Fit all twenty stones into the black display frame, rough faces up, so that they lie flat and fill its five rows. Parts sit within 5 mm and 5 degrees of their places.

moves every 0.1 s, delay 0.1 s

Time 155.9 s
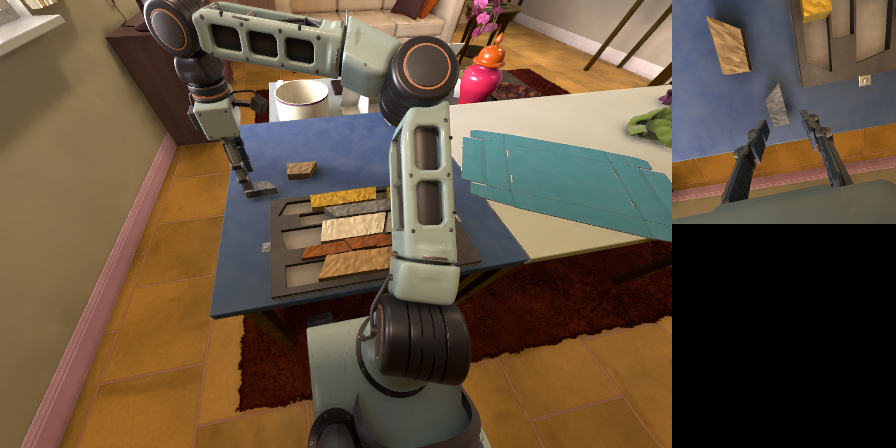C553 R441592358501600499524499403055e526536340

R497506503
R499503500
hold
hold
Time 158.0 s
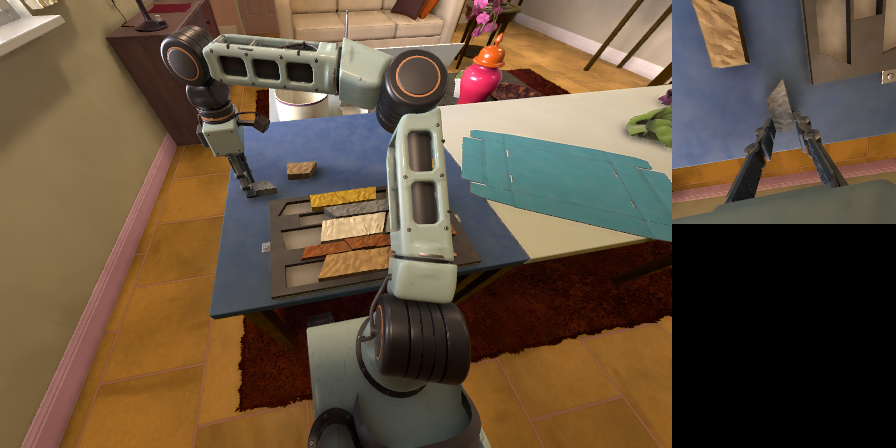C553 R440602359500600500524500403032e526540343

R500491500
R501481499
R508470495
R516466489500501500500
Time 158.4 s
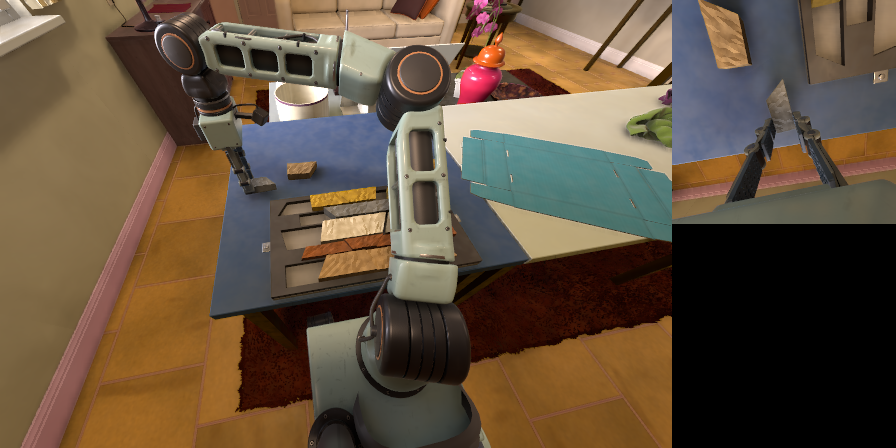C553 R441597359500600500524500403032e526539342

R531475479500502500500e531486488
R544488470500502500500e546489487
R551496467500502500500e553491483
R552499466499503499500e551495481
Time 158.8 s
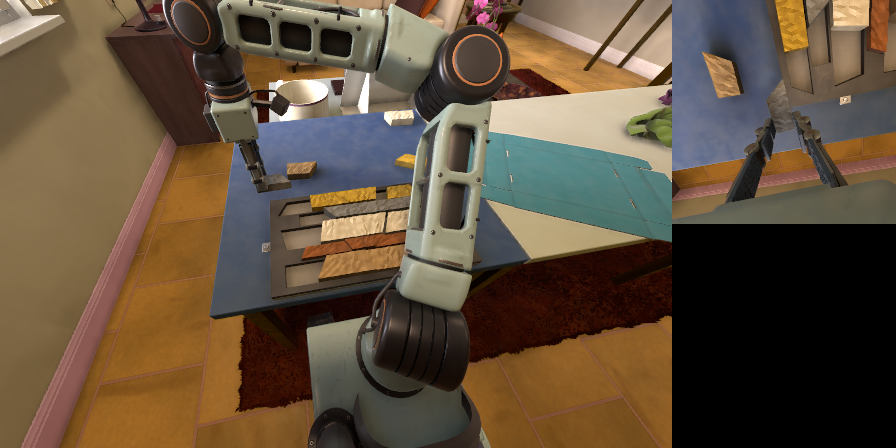C553 R456588349499600501522501402032e539532336

R548501468499503498500e546500482
R542503472499502499500
R531506479499501499500
R520509487499501499500
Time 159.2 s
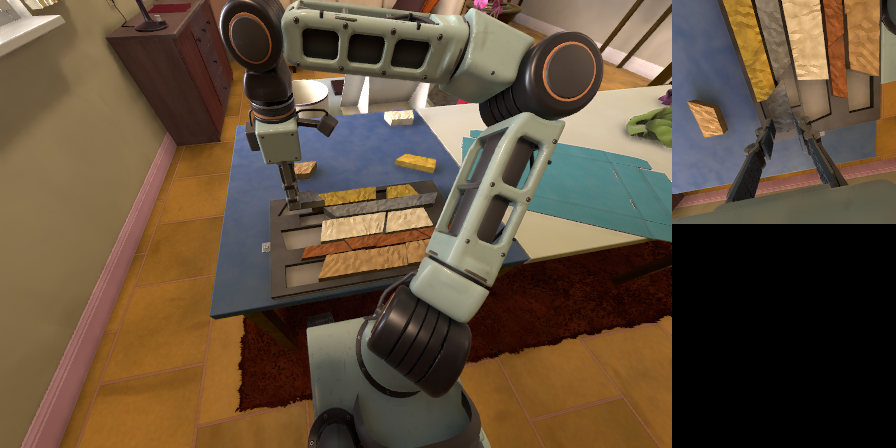C553 R475588336499600502518502402032e561532328

R509508494
R503506498
hold
hold
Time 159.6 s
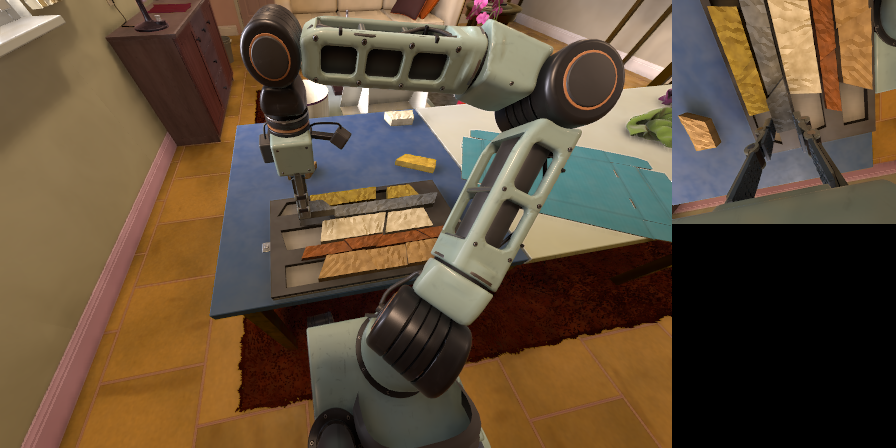C553 R479591333499600501517501402032e566533326

hold
R500507500499500500500e500505504
R501514500e502507505
R501512501e502505503
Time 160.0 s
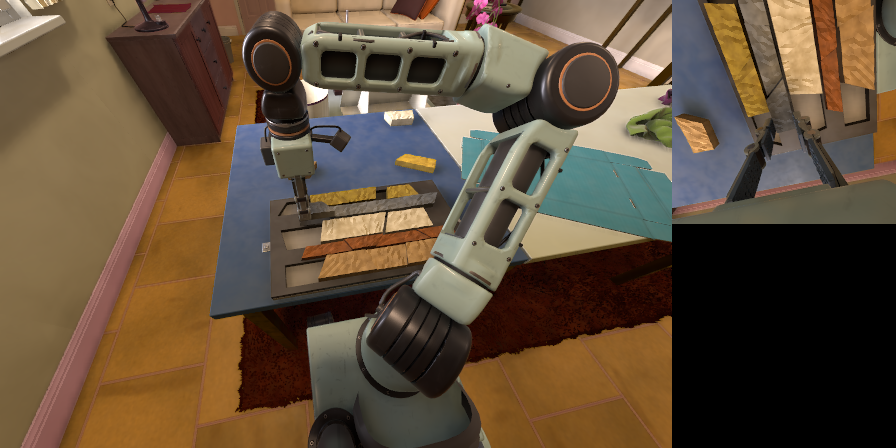C553 R479594333499600500517500402032e566534326

R501508500
R501507500
R500506500
R500505500
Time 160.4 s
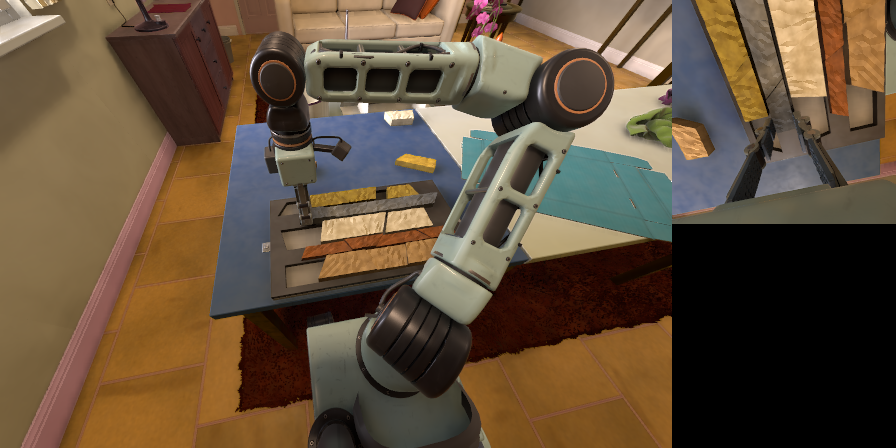C553 R480598333499600500517500402032e567535327

R500504500
hold
R500500500
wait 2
R500500500500501500510
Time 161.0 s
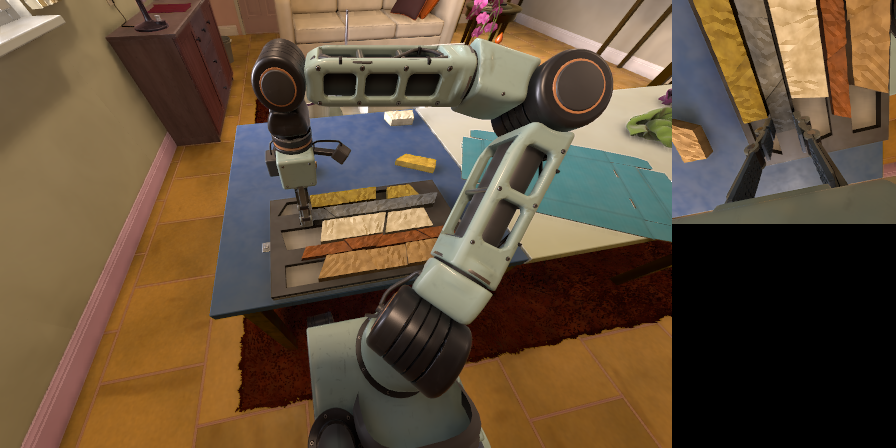C553 R479599333500600500517500402032e567536327

R500500500500501500509
hold
hold
hold
